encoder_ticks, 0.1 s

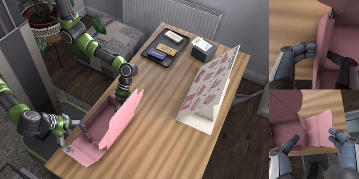R joints 12 -20 117 52 -80 72, 434 -180 931, 47 10 -88, -7 -99 -15, 79, tips 0 -49 146, 12 47 147, -12 48 147. L joints -3 1 84 41 -81 83, 487 129 817, 11 -1 -99, -5 -100 0, 5, tips 0 20 130, 12 -1 126, -12 -1 127. Torso joints 732. Base. Camera 850 -451 1900, -28 53 -80, 86 51 3
2182,1817,3380,2640,1143,2872,79,0,-49,146,12,47,147,-12,48,147,2015,2064,3001,2511,1123,2990,5,0,20,130,12,-1,126,-12,-1,127,732,0,0,2048

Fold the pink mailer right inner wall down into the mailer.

2303,1870,3347,2627,1018,2818,80,0,-49,146,12,47,147,-12,48,146,2015,2067,2995,2509,1123,2990,0,0,6,123,12,6,123,-12,11,115,732,0,0,2048
